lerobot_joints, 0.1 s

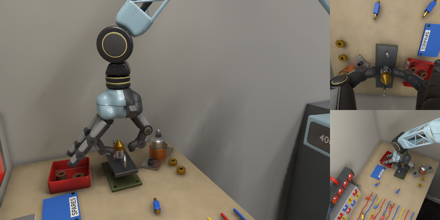R joints 41 34 21 109 -18 40 -20, 627 -258 79, 0 0 -100, 98 18 0, 35, tips 0 -30 158, 30 124 157, 0 28 160, -30 123 159. Torso joints 503. Camera 666 325 368, -25 -92 -29, -96 26 0
{"j1.pos": 41.3, "j2.pos": 34.1, "j3.pos": 21.4, "j4.pos": 109.5, "j5.pos": -18.3, "j6.pos": 39.6, "j7.pos": -19.5, "grip.pos": 23, "thumb_x.pos": 0.0, "thumb_y.pos": -30.2, "thumb_z.pos": 157.7, "index_x.pos": 30.3, "index_y.pos": 124.5, "index_z.pos": 157.2, "middle_x.pos": 0.0, "middle_y.pos": 27.7, "middle_z.pos": 160.2, "ring_x.pos": -30.3, "ring_y.pos": 122.7, "ring_z.pos": 158.8, "t1.pos": 502.8}

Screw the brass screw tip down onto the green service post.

{"j1.pos": 44.4, "j2.pos": 34.9, "j3.pos": 23.4, "j4.pos": 108.7, "j5.pos": -20.2, "j6.pos": 40.3, "j7.pos": -28.1, "grip.pos": 22, "thumb_x.pos": 0.0, "thumb_y.pos": -29.0, "thumb_z.pos": 157.2, "index_x.pos": 30.3, "index_y.pos": 124.6, "index_z.pos": 157.4, "middle_x.pos": 0.0, "middle_y.pos": 27.3, "middle_z.pos": 160.1, "ring_x.pos": -30.3, "ring_y.pos": 125.8, "ring_z.pos": 155.8, "t1.pos": 502.8}
